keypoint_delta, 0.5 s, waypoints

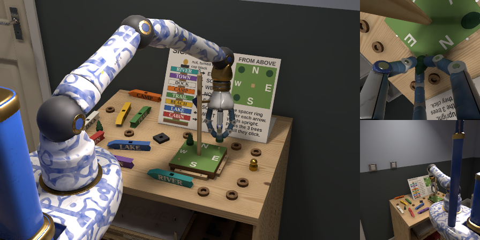R 117 816 1283, -4 95 -30, 10 30 95, 15, tips 0 -14 145, 14 8 145, -15 8 145. Base. Camera 1666, -1 51 86, 100 2 0

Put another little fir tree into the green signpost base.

R499520500502504515500495487t500510495i487494493m515492492 B500500500
